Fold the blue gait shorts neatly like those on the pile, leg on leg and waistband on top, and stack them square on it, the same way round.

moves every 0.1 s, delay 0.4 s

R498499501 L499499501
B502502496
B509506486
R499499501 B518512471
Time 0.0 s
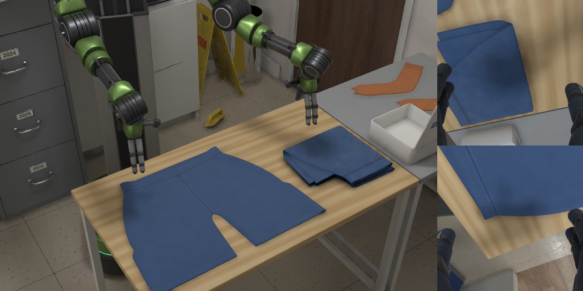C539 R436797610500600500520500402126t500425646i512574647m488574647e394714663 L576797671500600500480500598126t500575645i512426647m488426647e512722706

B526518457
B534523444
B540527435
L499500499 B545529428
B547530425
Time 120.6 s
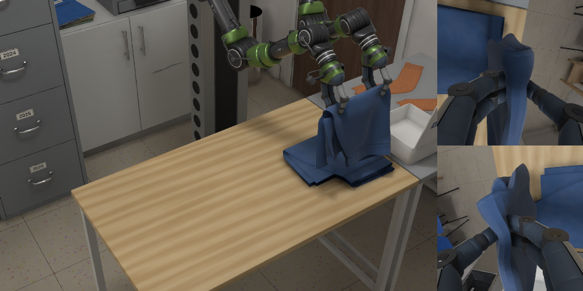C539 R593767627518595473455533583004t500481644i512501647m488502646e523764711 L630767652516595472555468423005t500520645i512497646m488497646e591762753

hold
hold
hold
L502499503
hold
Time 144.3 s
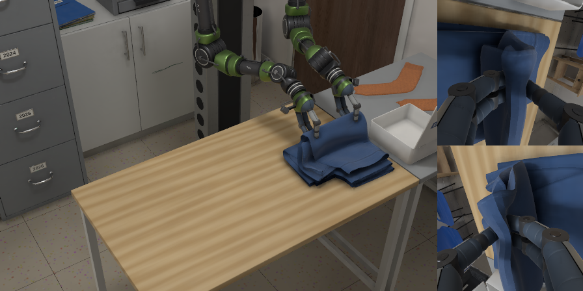C539 R582814656531582452461557573003t500481644i512501646m488502646e493786752 L619814680530582452546443431005t500520645i512497646m488498645e581785804

R491517513 L492516514497500498500
R491516513497500499500 L492516513497500498500
R492515512 L493515512
R492514511497500498500 L494515511498500498500
R493514509 L494513510498500499500
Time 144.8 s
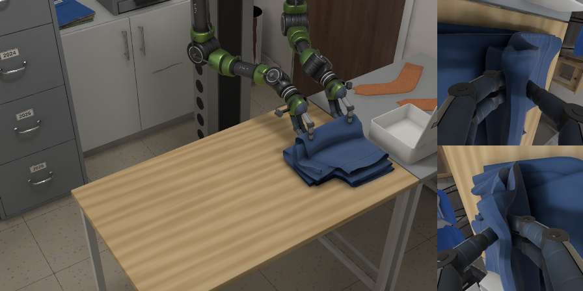C539 R578821661533579449463561571003t500481644i512501646m488502646e487786757 L616821685532579449544439434005t500520645i512498646m488498645e580786811

R494513508498500498500 L495512509497500498500
R495511507 L495511508
R495510507498500499500 L496510508
R496509506498500499500 L496509507498499499500
R496508505 L497508506
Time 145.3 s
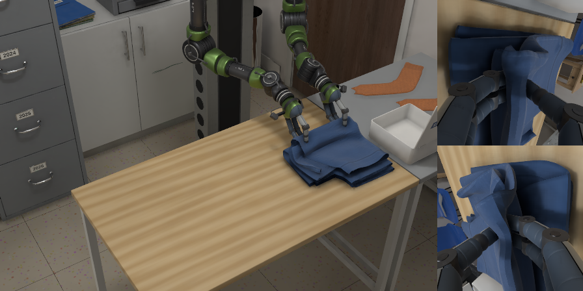C539 R575827666535577446464564568003t500481644i512501646m488502646e482786761 L613827690534577446542436436005t500520645i512498646m488498645e579786817

R497507504499501499500 L498507505
R497505503
L499503502
hold
hold
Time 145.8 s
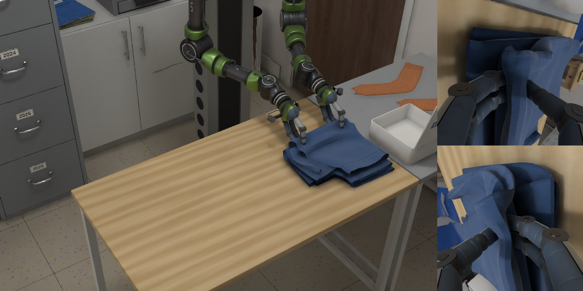C539 R574831668536575444465566566003t500481644i512501646m488502646e480786763 L611831692536575444542434438005t500520645i512498646m488498645e579786819

R499500500500500500500
hold
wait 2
R498500501t500520491i500486492m500488493 Lt500479491i500513493m500513493
Rt500505497i500506498m500506499 L500500502t500494497i500494499m500494499
Rt500486501i500526501m500527502 Lt500513501i500476502m500476502
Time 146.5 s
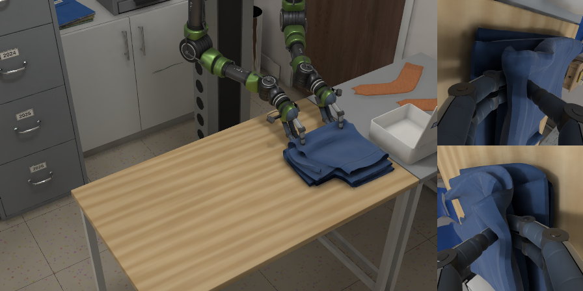C539 R574832669536574444466567566003t500481644i512501646m488502646e480786763 L611832693536575444542433438005t500520645i512498646m488498645e579786820

Rt500479501i500531500m500533501 Lt500520501i500471501m500471502
Rt500476502i500530500m500532500 Lt500523501i500472500m500472501
Rt500486500i500520499m500518499 Lt500513500i500480499m500479499
Rt500496500m500512500 L499501501t500504500i500482500m500482499
Rt500501500i500510500m500510500 Lt500499500i500483500m500483500
Ri500509501 Li500484500m500484500
Ri500509501m500509500 Li500484501m500485501
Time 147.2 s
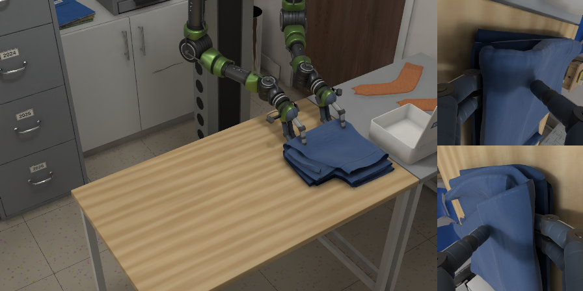C539 R573832669536574444466567566047t500464645i512528647m488529647e479786763 L611832693536574444542433438043t500536645i512475646m488475647e579786820

Ri500509501m500509501 Li500485501m500486501
R499502501i500510501m500509501 Li500485501m500486501
R499501502i500510501 L498504503i500485501m500486501
Ri500510501m500509501 L498503503i500485501m500486501
R498500503i500510501 L498503504i500485501m500486501
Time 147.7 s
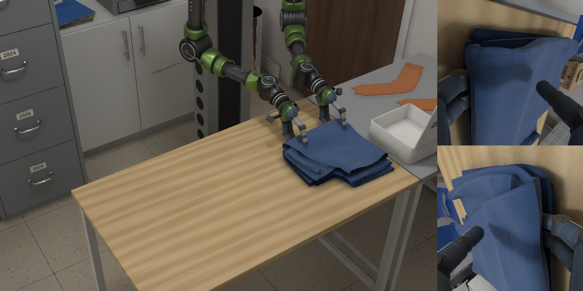C539 R573832669536574444466567566058t500461645i512535646m488536646e480786763 L611831693536574444542433439057t500539645i512465645m488465645e579786820

R498500503m500508501 L497502505i500485501
R497499504 L497502505m500487501
R497499504m500506501 L497501506i500486501
R497499505 L497501506m500489501
R497498505 L497501506
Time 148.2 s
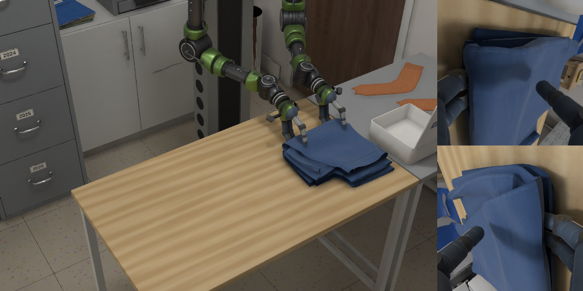C539 R573831669536574444466567566061t500461645i512538646m488539646e479786763 L611831693536574444542433438060t500539645i512463646m488462646e579786820

R497498506i500505500m500503500 L496501506i500489500m500492500
R497498506i500503500m500501500 L496501506i500491500m500493500
R497497506i500496500m500497500 L496499506i500495500m500497500
R497497506i500493499m500495499 L496497505i500508500m500507500
R497497506m500495499 L496497506i500511499m500510499
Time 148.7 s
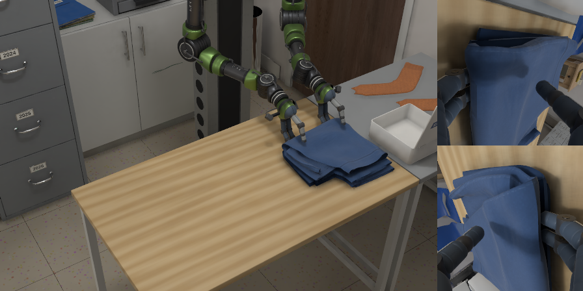C539 R572830670536575444466567566065t500461645i512542647m488542647e478786764 L610830694536574444542433438064t500539645i512459647m488458647e579786822

R497497506i500496500 L496497506
R496497506m500498500 L496497506
R496497506 L496497506m500502500
R495497507 L495497507i500501500
R495497508 L495497508
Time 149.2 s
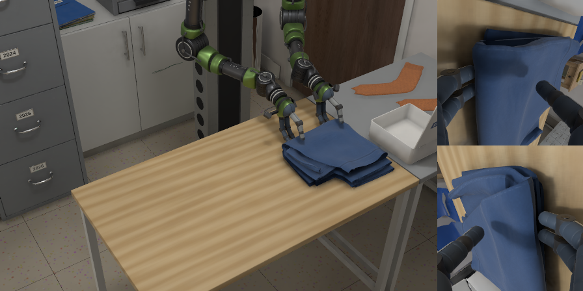C539 R571830673536575444466566566062t500461645i512540646m488540647e476785765 L609830697536575444542433438066t500539645i512456647m488457647e579786824

R494496509 L495496509
R494495509 L494495509
R494494509501500500500 L494494510
R494494510501500501500 L494494510501500500500
R494493509501500501500 L494493510501500501500
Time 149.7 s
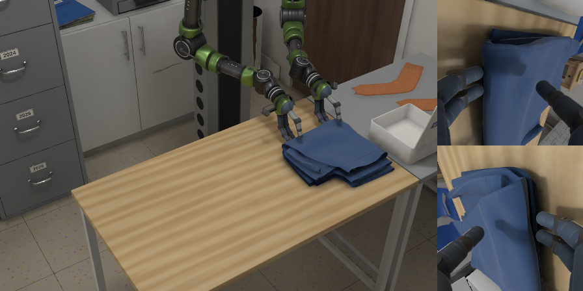C539 R569829675536575444466566566061t500461645i512538647m488538647e473785767 L607829699536575444542433438061t500539645i512461646m488462646e579786827

R495492509501500501500 L494492508502500501500
R495491508501500501500 L495491508
R495489508502500501500 L495489507502501501500
R495488507502500501500 L496488507
R496486506502500501500 L496487506502500501500
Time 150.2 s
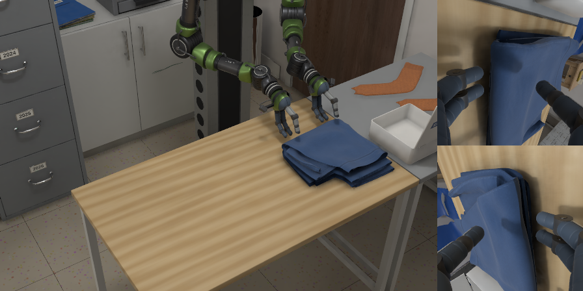C539 R567826679535575445465566567060t500461645i512538647m488538647e470784769 L605826703536575444542434438061t500539645i512461646m488462646e580785830

R497488505 L497489505
L498493503501500501500
L499496502
hold
hold
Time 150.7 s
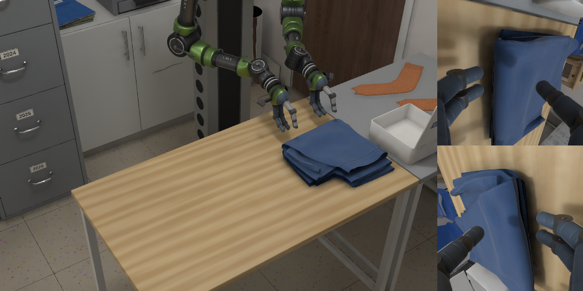C539 R565822682534577446465563569060t500461645i512538647m488538647e467783770 L603822706534577446543436436061t500539645i512461646m488462646e580785833

hold
R502497496501500500500
R504494491502500500500
R507490485503500499500
R508489482504500499500
R510488479504500498500
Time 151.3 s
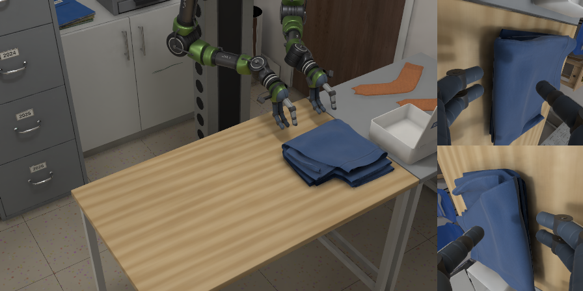C539 R565820682534578447464563569060t500461645i512538647m488538647e467783770 L603820706534578447543437435061t500539645i512461646m488462646e580785833

R511489477505500498500
R513490474506500498500
R515492471506500498500
R517495467507499498500
R519497464508499497500
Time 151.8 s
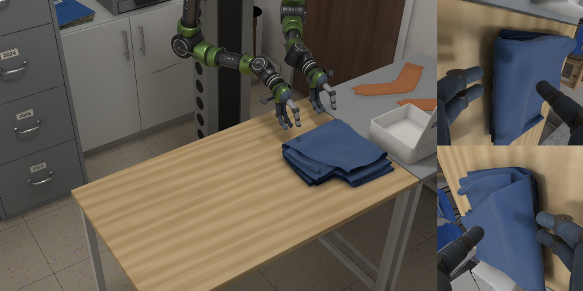C539 R567817676535580450465560572060t500461645i512538647m488538647e472785768 L603821706534578447543437435061t500539645i512461646m488462646e580785833

R521499461509499497500
R523499459509499497500
R523499458509499497500
R523499459509499497500
R522500461509499497500
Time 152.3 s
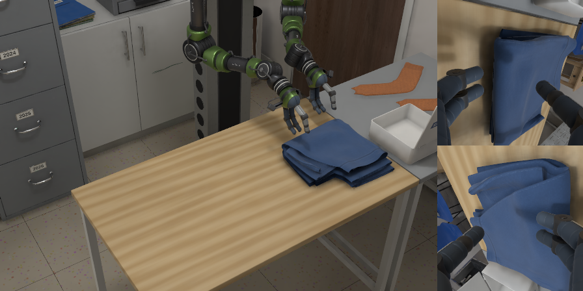C539 R574815664538583458466554577060t500461645i512538647m488538647e484786760 L603821706534578447543437435061t500539645i512461646m488462646e580785833

R520502464508499498500
R519505466507499498500
R518508468507499498500
R516510471506499497500
R513511476505499498500
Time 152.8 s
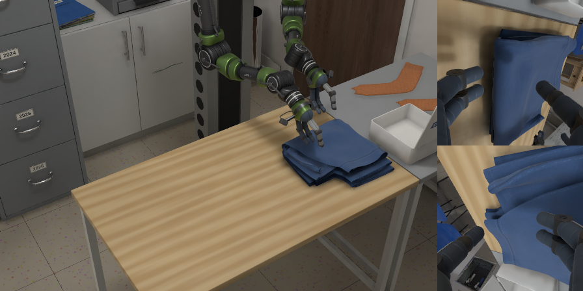C539 R584815647542586470467545583060t500461645i512538647m488538647e499784743 L603821706534578447543437435061t500539645i512461646m488462646e580785834

R509512484
R506512490
R503512495
R501513497
R501513498
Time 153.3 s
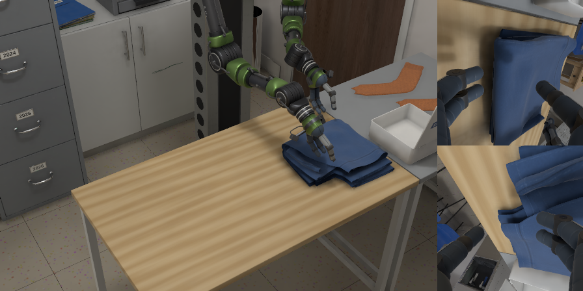C539 R591819634545587480467537587060t500461645i512538647m488538647e508779729 L603821706534578447543437435061t500539645i512461646m488462646e580785834

R501512499
R500511500
R500509501
R499506501
hold
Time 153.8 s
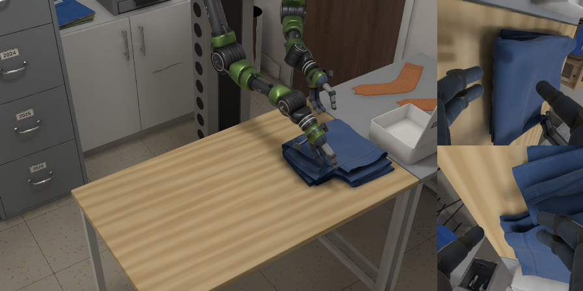C539 R593825631545587481467536587060t500461645i512538647m488538647e510777726 L603820706534578447543437435061t500539645i512461646m488462646e580785834

hold
hold
R500499500
hold
hold
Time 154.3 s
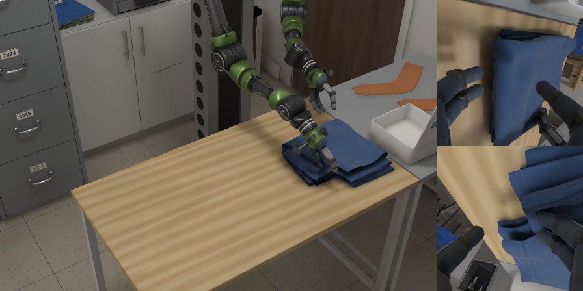C539 R593828630545587481467537587060t500461645i512538647m488538647e511777726 L603821706534578447543437435061t500539645i512461646m488462646e580785834

R498499500
R496500499
R495500498
R495500497
R494500497
R494500496
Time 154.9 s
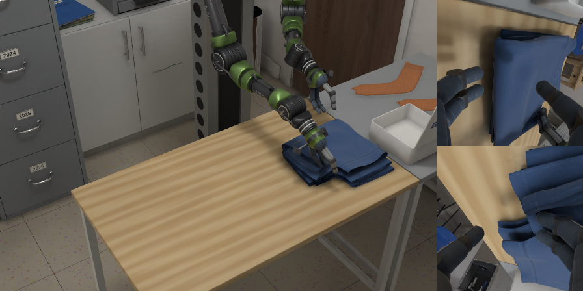C539 R593828630545587481467536587060t500461645i512538647m488538647e511777725 L603821706534578447543437435061t500539645i512461646m488462646e580785834

R493500496
R493501496
R493500496
R493501496
R493500496
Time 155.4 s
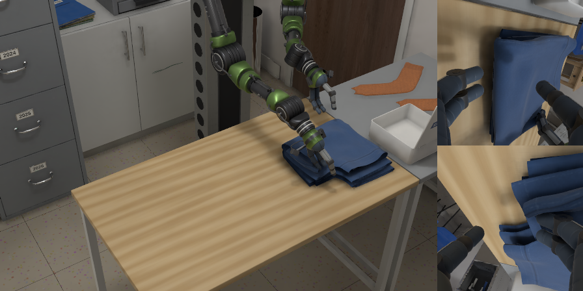C539 R591829629545587481467536587060t500461645i512538647m488538647e510777725 L603821706534578447543437435061t500539645i512461646m488462646e580785834

R493500496
R494500496
R494500496
R494500497
R494499497
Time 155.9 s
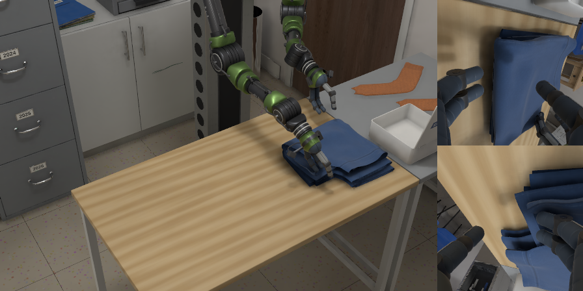C539 R589829627545587481467536587060t500461645i512538647m488538647e509777724 L603821706534578447543437435061t500539645i512461646m488462646e580785834

hold
hold
hold
hold
R499500501500501499500i500499500
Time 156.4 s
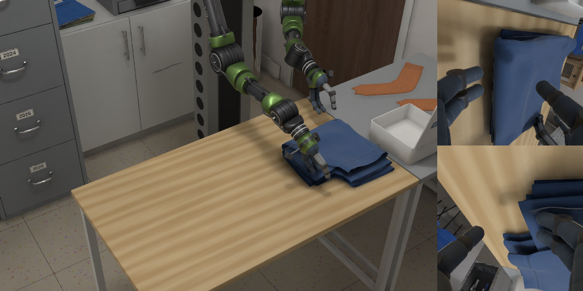C539 R586829625545587481467536587060t500461645i512538647m488538647e509777723 L603821706534578447543437435061t500539645i512461646m488462646e580785834

R499500500501501499500
R498501500501502499500
R498501499501502500500
R497501499501502500500
R497500499501502500500
R496500498501503499500
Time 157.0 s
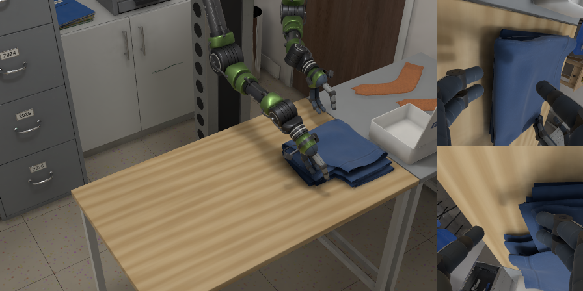C539 R586830625546587481468536588060t500461645i512538647m488538647e508777723 L603821706534578447543437435061t500539645i512461646m488462646e580785834

R496500498501503499500
R495500497502503499500
R495500498502503499500
R495499497502503499500i500501499
R495499498501503500500
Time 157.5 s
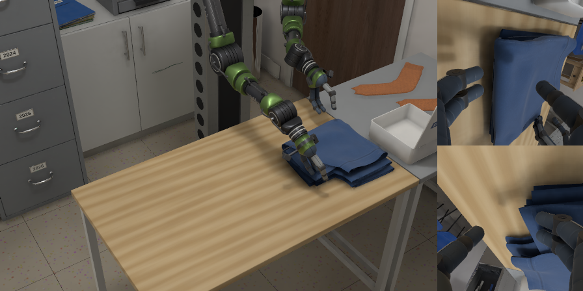C539 R585830624546587481471535589060t500461645i512537647m488538647e508777723 L603821706534578447543437435061t500539645i512461646m488462646e580785834

R496498498501503500500
R496497498501503500500i500501500
R497496498501503500500i500500501
R497494499500503501500
R497491500
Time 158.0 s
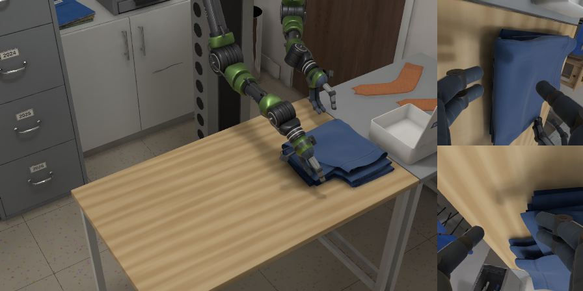C539 R583830622546587481475533591060t500461645i512538646m488538647e508777722 L603821706534578447543437435061t500539645i512461646m488462646e580785834

R498489501499502501500
R498485501498501502500
R498483501498501502500
R498480502498501502500
R498480503498501502500
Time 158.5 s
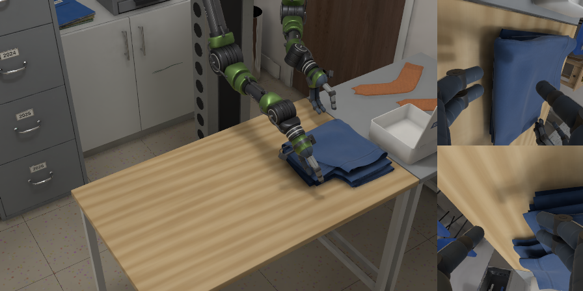C539 R581828622544587480479532592060t500461645i512538647m488538647e508777723 L603821706534578447543437435061t500539645i512461646m488462646e580785834

R498484502
hold
hold
R500498501
hold
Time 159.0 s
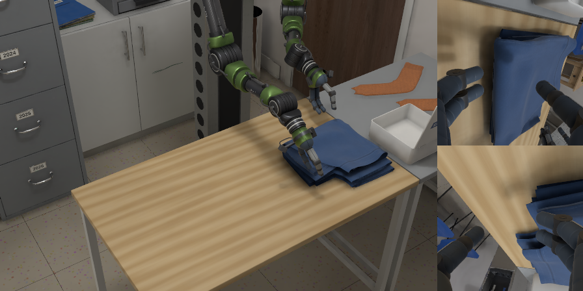C539 R581821622541588477479534592060t500461645i512538647m488538647e508777724 L603821706534578447543437435061t500539645i512461646m488462646e580785834

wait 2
R498496502499500500500t500496500i500504500m500504500 L499497501t500504500i500496500m500496500
R497492504498500501500t500488500i500513500m500513500 L499495501t500513500i500488500m500487500
R494487506t500480500i500521500m500521500 L499492502t500521500i500480500m500479500
R493484509497500502500t500479500i500521500m500521500 L498490503t500521500i500479500m500479500
R490480512497500502500 L498488503
R488478514496500502500 L498486503
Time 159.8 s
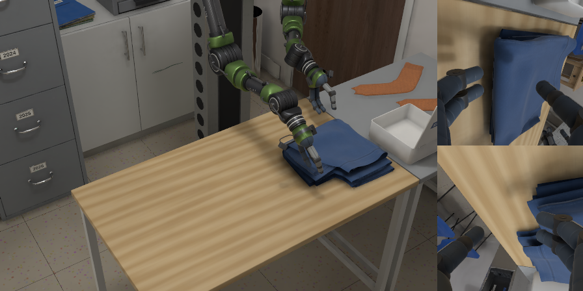C539 R580820622541588476479534592061t500460645i512538647m488538647e508778725 L603820706534578447543437435061t500540645i512461646m488461646e580785834

R486475517496501502500 L498483504
R484475519495501503500 L498482504
R482475522495501503500 L498480504
R480476525495500503500 L497480504
R478477528495500503500 L497478505
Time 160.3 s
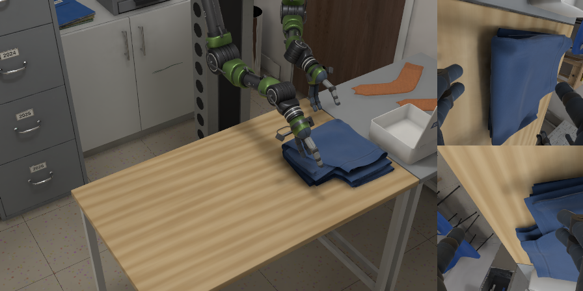C539 R577813625539588473478538590108t500437646i512562647m488562647e505780729 L602816707534578447543437435108t500563646i512438647m488438647e580785834

R477478531495500502500 L497478505
R475478534494500502500 L497478505
R474479536494500502500 L497478504
R473481538494500502500 L497478504
R473483538494500502500 L497479504
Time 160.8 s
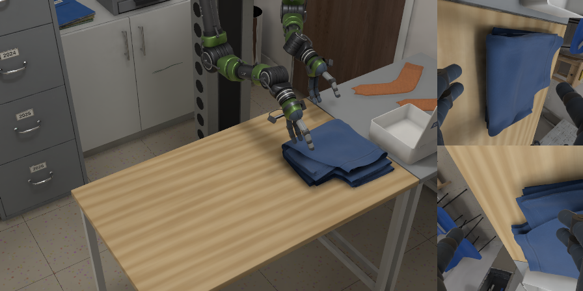C539 R570803634535587466478543587109t500436645i512562647m488562647e500783738 L601809708534578447543437435109t500564645i512437646m488437647e581784835

R473485538494500501500 L498479504
R473486538495500501500 L498480504
R474488538495500501500 L498481504
R475490536496499501500 L497483504
R478493533496499501500 L498486504
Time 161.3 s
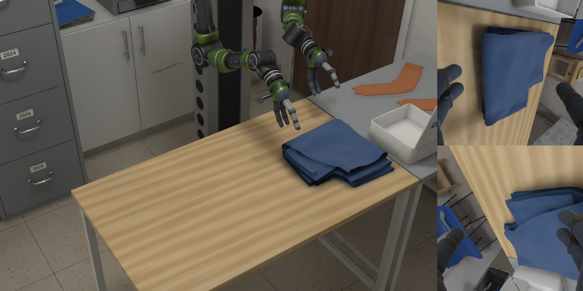C539 R559795649533585459476550584109t500436645i512562647m488562647e490786753 L600800710534578447543437435109t500564645i512437646m488437647e581784835

R480494529497499501500 L498487503
R484496524497500500500 L499490502
R487497519 L499492502
R492498512 L499495502
R496498506499500500500 L499497501
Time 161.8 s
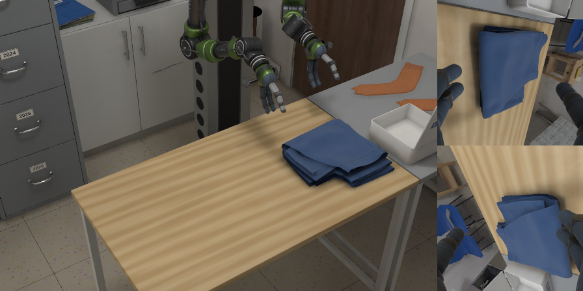C539 R549790663532582453475555580109t500436645i512562647m488562647e479785768 L599792711534578447543437435109t500564645i512437646m488437647e581785835

hold
hold
R500500501
hold
hold
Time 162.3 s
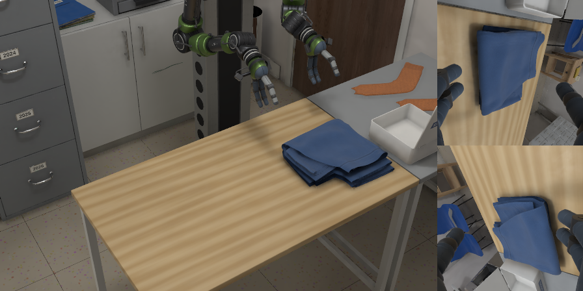C539 R544789671532581451475557578109t500436645i512562647m488562647e472783776 L599789712534578447543437435109t500564645i512437646m488437647e581785834

hold
hold
hold
hold
hold
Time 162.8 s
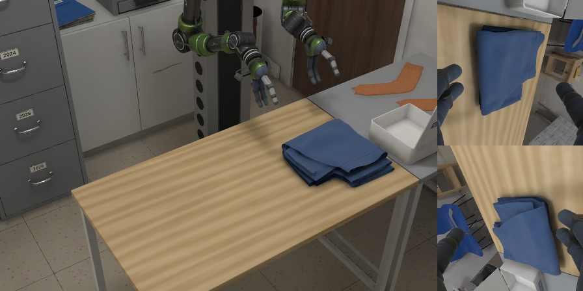C539 R544789671532581450475558578109t500436645i512562647m488562647e472783776 L599789712534578447543437435109t500564645i512437646m488437647e581785834

hold
hold
hold
hold
hold
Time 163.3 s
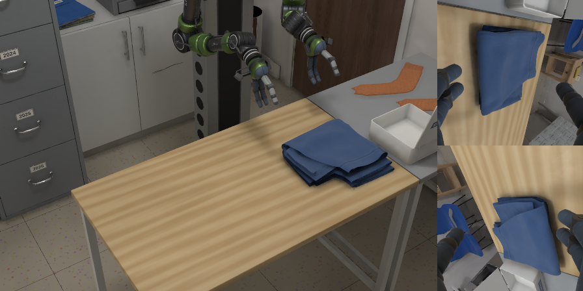C539 R544789671532581450475558578109t500436645i512562647m488562647e472783776 L599789712534578447543437435109t500564645i512437646m488437647e581785834

done
